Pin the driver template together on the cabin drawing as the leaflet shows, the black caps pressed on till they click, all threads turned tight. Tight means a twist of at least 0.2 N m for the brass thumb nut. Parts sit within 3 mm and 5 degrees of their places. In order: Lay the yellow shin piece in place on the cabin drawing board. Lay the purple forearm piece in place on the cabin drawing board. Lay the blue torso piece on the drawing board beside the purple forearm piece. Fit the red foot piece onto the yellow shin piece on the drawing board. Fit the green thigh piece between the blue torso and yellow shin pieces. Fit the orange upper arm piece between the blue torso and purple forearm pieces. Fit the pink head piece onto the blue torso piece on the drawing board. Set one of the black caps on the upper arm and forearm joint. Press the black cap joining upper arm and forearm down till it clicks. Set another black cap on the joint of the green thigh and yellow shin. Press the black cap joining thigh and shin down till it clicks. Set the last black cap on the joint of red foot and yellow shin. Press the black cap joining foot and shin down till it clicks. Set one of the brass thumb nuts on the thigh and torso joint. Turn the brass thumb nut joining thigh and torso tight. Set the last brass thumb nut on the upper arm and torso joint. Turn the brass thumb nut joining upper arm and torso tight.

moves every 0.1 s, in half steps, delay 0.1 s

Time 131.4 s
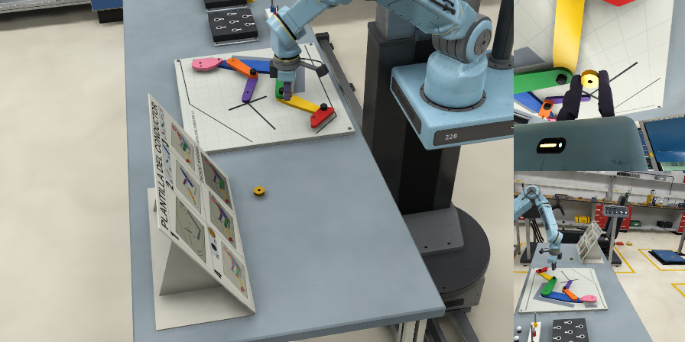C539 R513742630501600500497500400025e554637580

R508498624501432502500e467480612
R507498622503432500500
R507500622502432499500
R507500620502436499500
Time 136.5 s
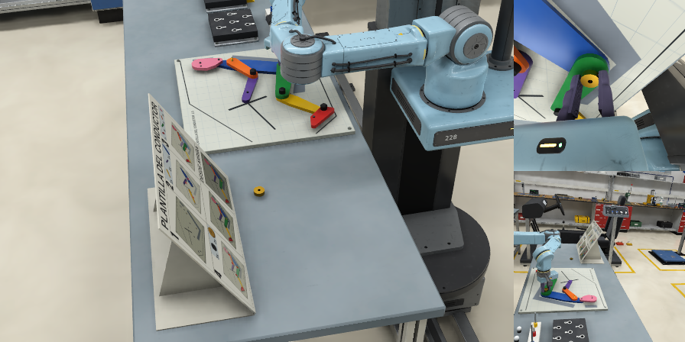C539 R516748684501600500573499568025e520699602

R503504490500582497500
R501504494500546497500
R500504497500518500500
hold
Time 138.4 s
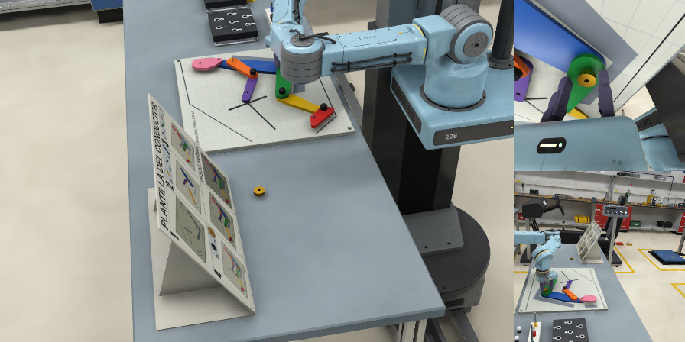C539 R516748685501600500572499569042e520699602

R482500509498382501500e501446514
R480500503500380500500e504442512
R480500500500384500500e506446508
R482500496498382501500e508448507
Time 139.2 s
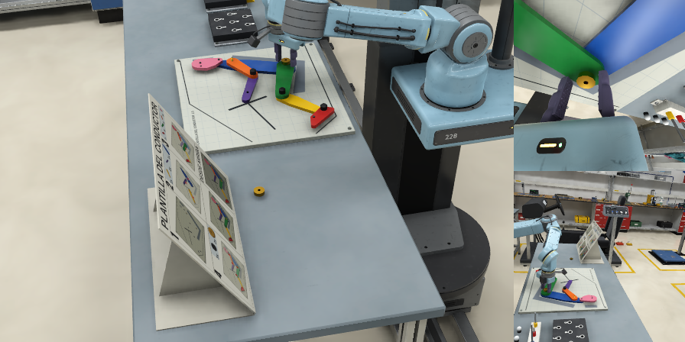C539 R509748684501600500417501556042e522674607

R496500481500380500500e518446507
R500500480500382500500e519446508
R504498479498382501500e522442513
R508498481498382501500e523442518
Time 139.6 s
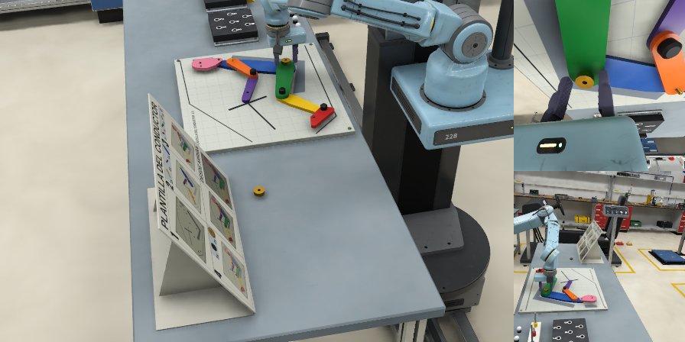C539 R508748681501600500402501481042e526662609

R514500485500384500500
R516500488500382500500
R518500491500382500500
R520498497501382502500
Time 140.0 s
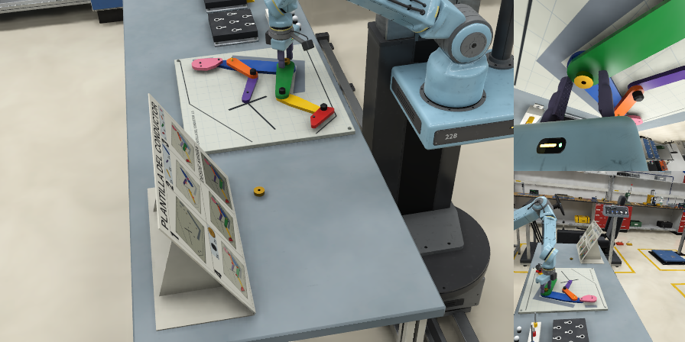C539 R511748677502600499464500407042e531649614

R521498502501382502500e530452547
R518500507500384500500e528460551
R513502510500390500500e525466556
R506502515500404500500e518476551
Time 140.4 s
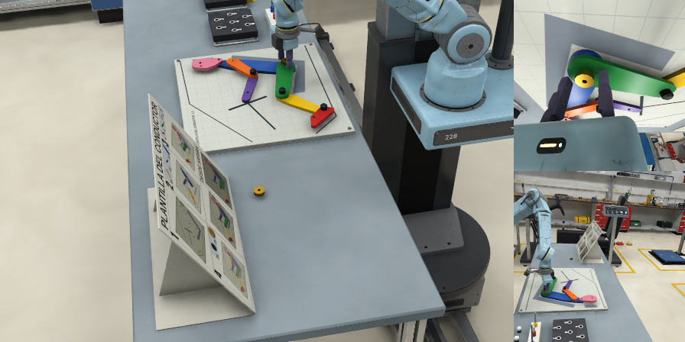C539 R515749677502600500549499413042e538638625

R502502513500430500460e512486539
R499502506500464500460
R498500501500492500460
R500500500
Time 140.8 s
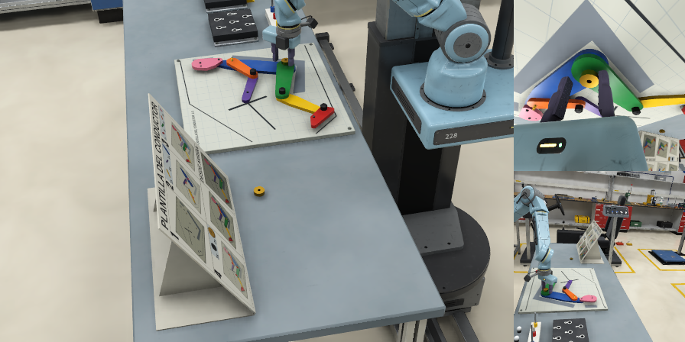C539 R516749679501600500581499441042e541635633

hold
R500500500500500500465
hold
hold
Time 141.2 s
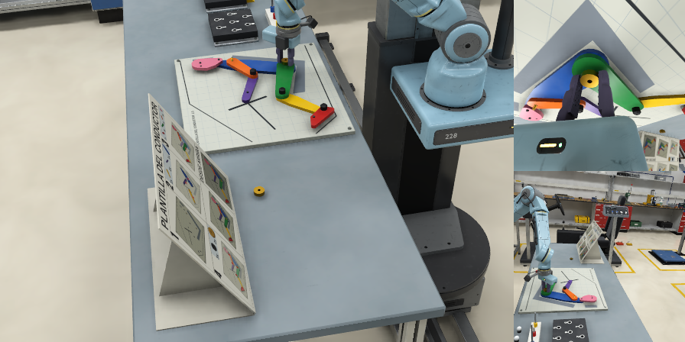C539 R516749680502600500581499441025e541635633

R499500498500512500500
R498500497500542500500
R494500495500574500500
R491502494500600500500
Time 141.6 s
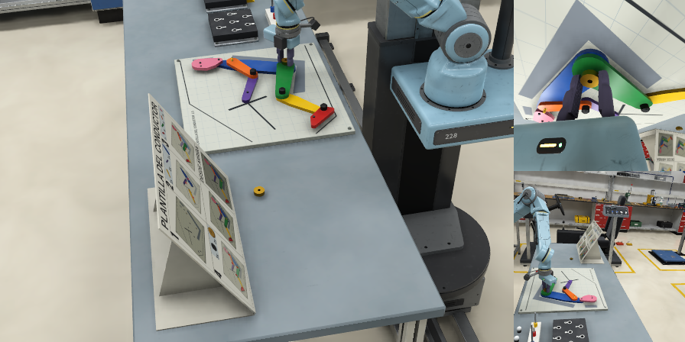C539 R516749679501600500572499431025e540636631

R489502496500612500500e472542446
R488502497500618500500e470548443
R489502498500616500500e470550450
R488502501500618500500e471552454
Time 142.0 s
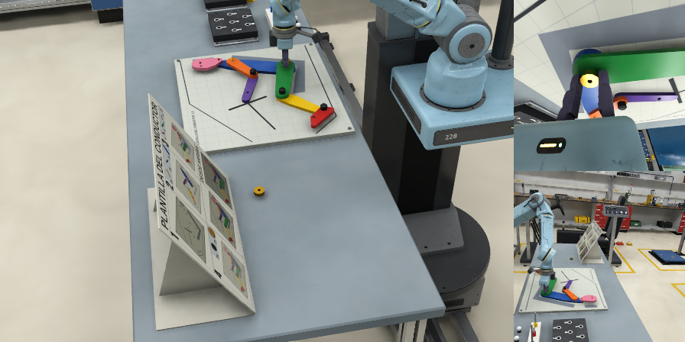C539 R513749679501600500488500401025e534643621

R491502504499618498500e473556460
R492502506499620498500e474558465
R493502508499620498500e476560468
R496502508500620500500
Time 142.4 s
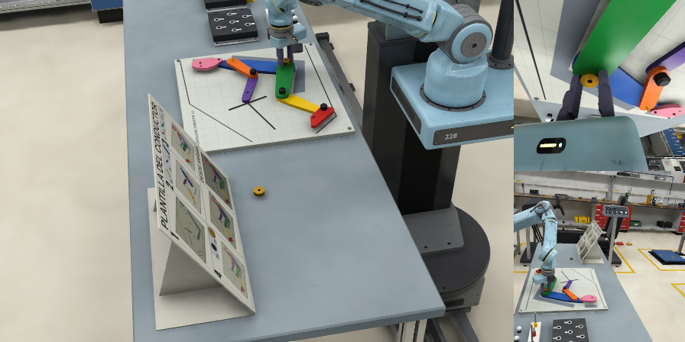C539 R511749680501600500415501447025e529655612

R499502508500616500500
R500502507499618498500
R503502508499618498500e481564482
R505502506499620498500
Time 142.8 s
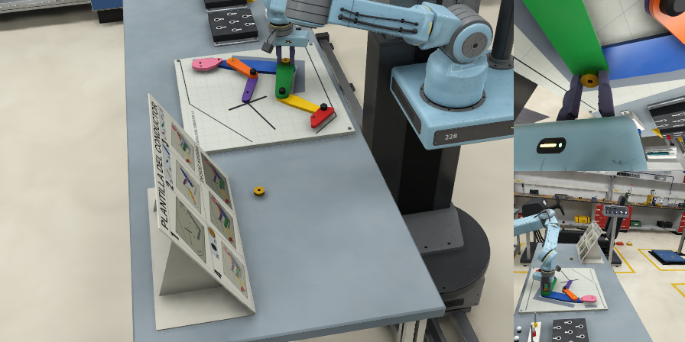C539 R510749683501600500405501533025e524667608

R506502505500618500500
R508502504500620500500
R510502500500620500500e490562487
R510502497500620500500e492566486
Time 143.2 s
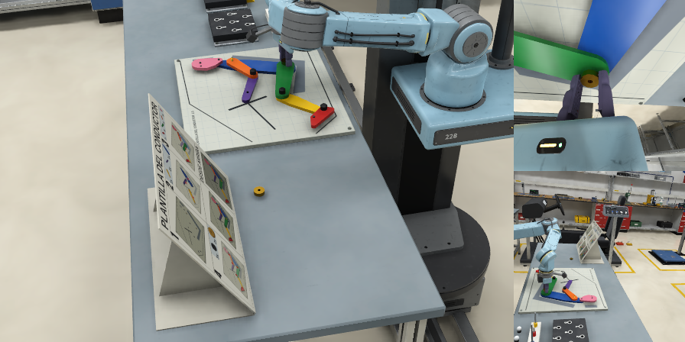C539 R512749685501600500467500594025e521679605

R509502496500616500500e494562489
R510502493500620500500e496564488
R508502491500618500500
R507502490500618500500
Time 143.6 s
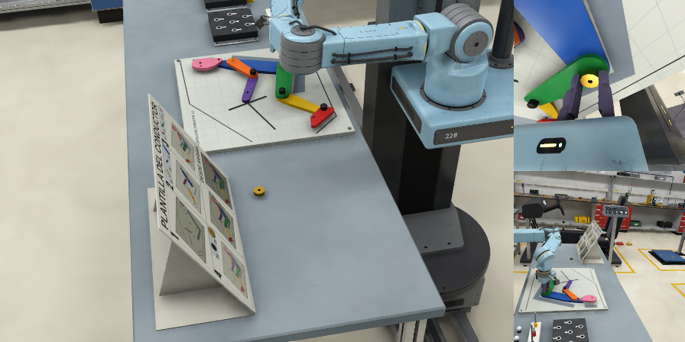C539 R515748685501600500552499585025e520693603

R504502489500612500500
R502502489500596497500e502552493
R500502490500572497500e504548495
R498502494500536500500e502524496
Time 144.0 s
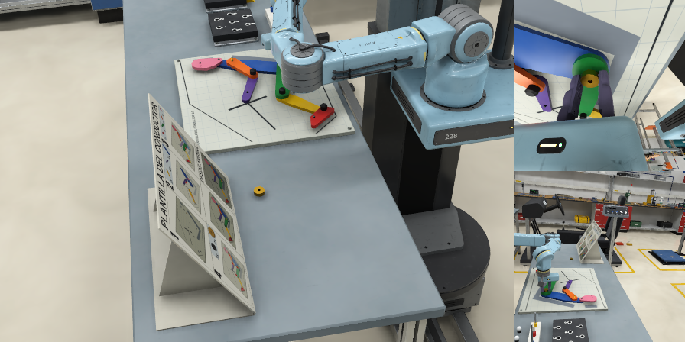C539 R516748683501600500597499525025e520704601

R498502497500510500500
hold
hold
R500500500500500500500
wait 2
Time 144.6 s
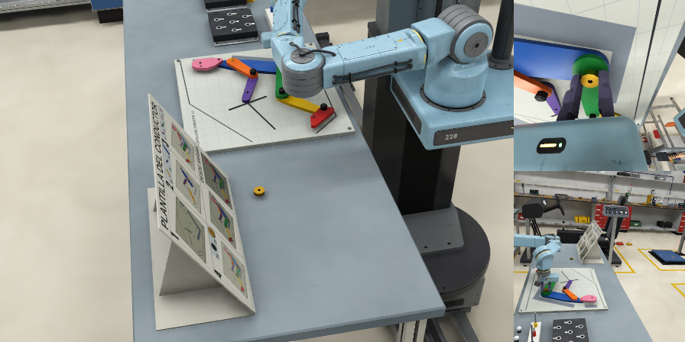C539 R516748682501600500599499514025e520707601

hold
R500500500500500500500
hold
hold
hold
R500500500500500500517
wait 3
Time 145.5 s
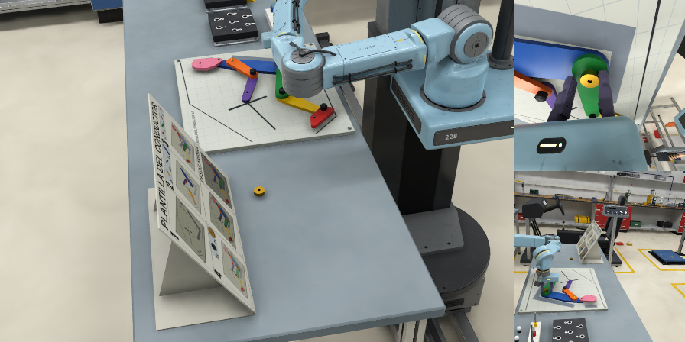C539 R516748682501600500599499514040e520707601

R500500500500496500500
R501498504500468500500
R504498509498438501500
R501498514498410501500
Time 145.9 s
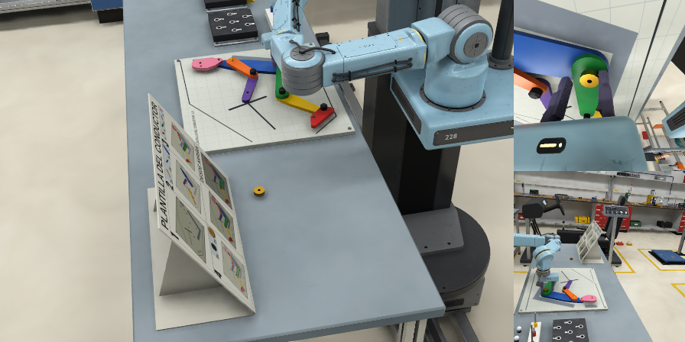C539 R517748683501600500595499531042e520706601

R495498516500392500500e498442517
R488498514500386500500e499444516
R484500512498384501500e501444514
R482500506498382501500e502444513
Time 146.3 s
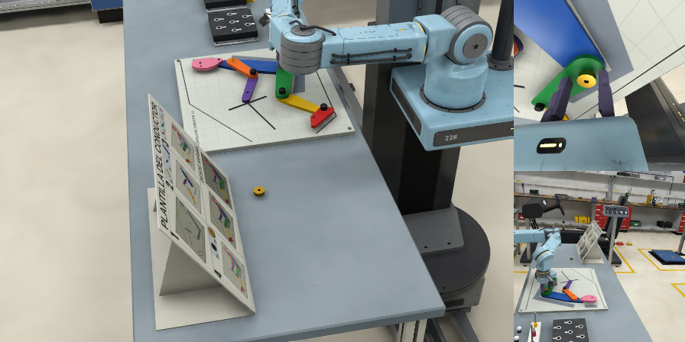C539 R515748686501600500544499590042e520693604

R480500500500382500500e506444511
R479500496500382500500e507446510
R482500493498384501500e509446508
R484498489498382501500e512444509
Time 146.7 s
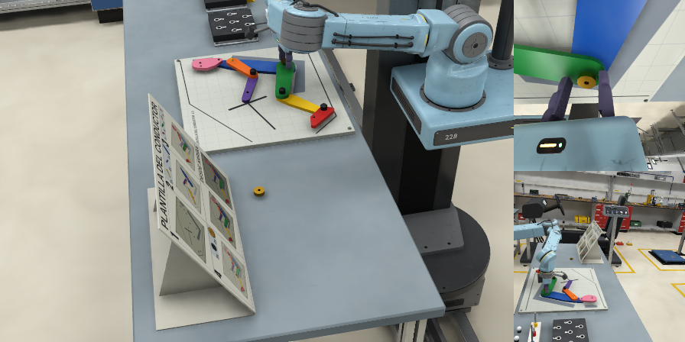C539 R511748686501600500467500595042e521681606

R486500485500382500500e514446505
R490500483500384500500e515448506
R493498480500382500500
R500500480500380500500
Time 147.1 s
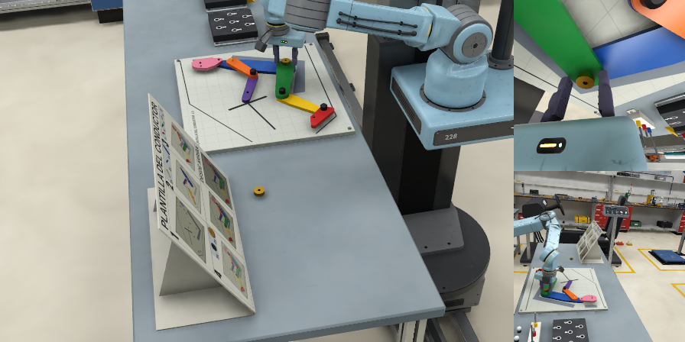C539 R508748683501600499403501524042e524669608

R502500479498380501500
R506500481498382501500e522444516
R512498483500384500500e523448518
R516498485500382500500e526444525
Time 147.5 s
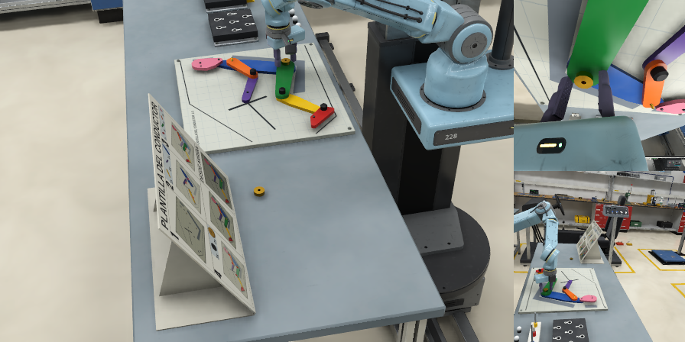C539 R509749678501600499421501439042e528656611

R518498491501382502500e528444534
R519500496501380502500
R519500498500384500500
R519500506500382500500
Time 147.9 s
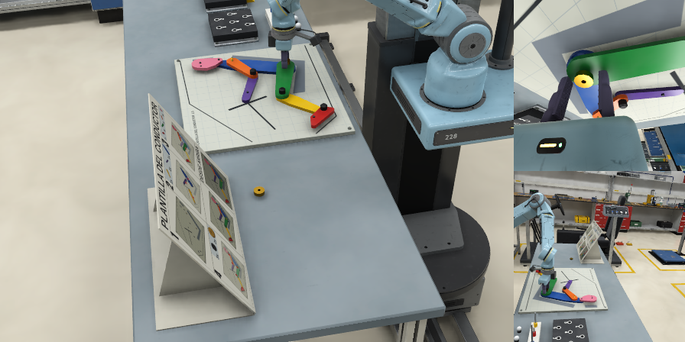C539 R513749677501600500499500400042e534644618

R517500510500384500500
R511502512500396500500e521474552
R502502513500418500460e513486540
R500502510500450500460e508494527
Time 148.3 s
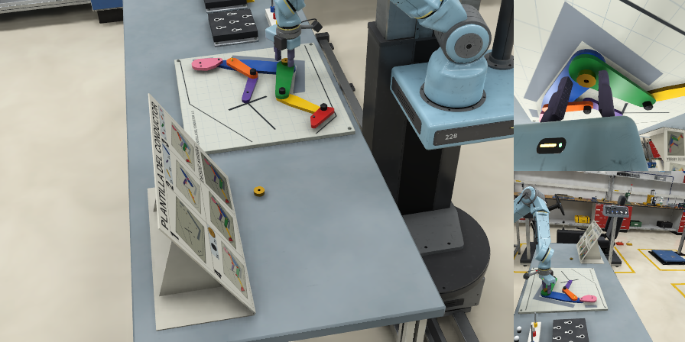C539 R516749678502600500572499430042e540635630

R499500506500484500460
R500500500
hold
hold
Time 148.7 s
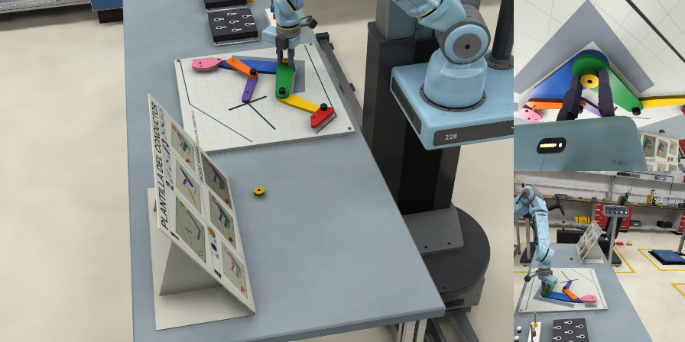C539 R516749680502600500581499441025e541635634

R500500497500504500500
R498500497500530500500
R494500495500562500500
R491502494500592500500
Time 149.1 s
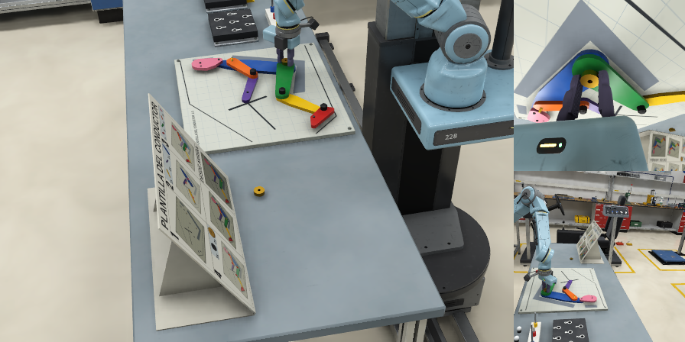C539 R516749679502600500571499430025e541635633

R488502494500610500500e472536446
R488502497500618500500e468544441
R488502497500620500500e469548446
R488502501500620500500e471552452
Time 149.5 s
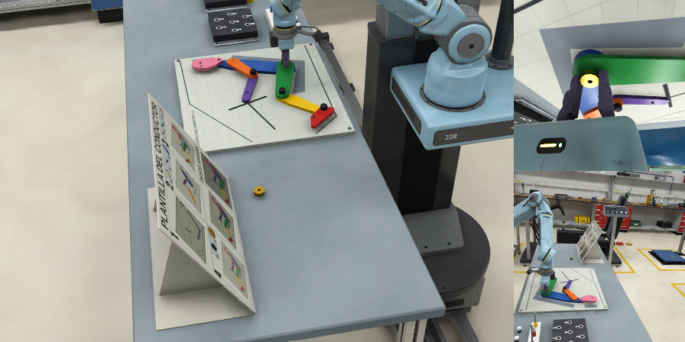C539 R513749679501600500498500400025e535642622

R490502503500620500500
R491502504500620497500
R492502506499618498500
R493502508500622500500e474562469
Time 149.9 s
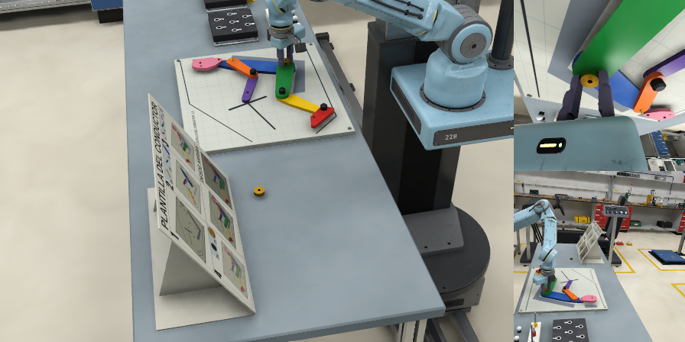C539 R511749680501600500421501439025e530653613

R496502508500618500500e476564471
R499502508499618498500e479562478
R502504509499618498500
R503504508500618500500
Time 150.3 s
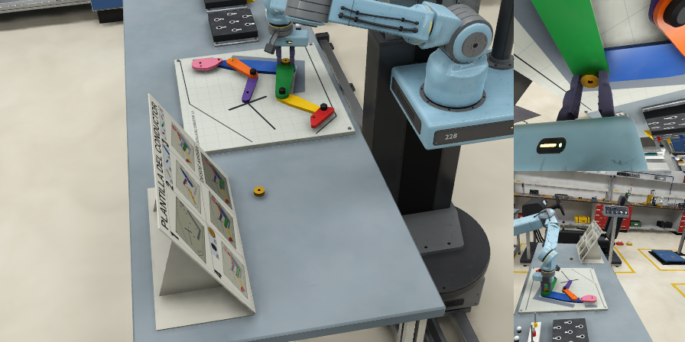C539 R510749683501600500403501524024e525666608

R506502508500618500500
R509502506500622500500e486564485
R510502503500620500500e488570487
R510502500500618500500
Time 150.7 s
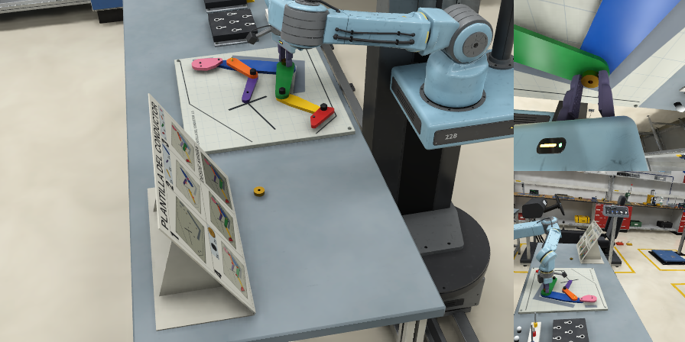C539 R512749685501600500458501591024e522678605

R512502499500620500500
R511502494502622499500
R511502492502620499500e498564487
R509502488500618500500e499566486
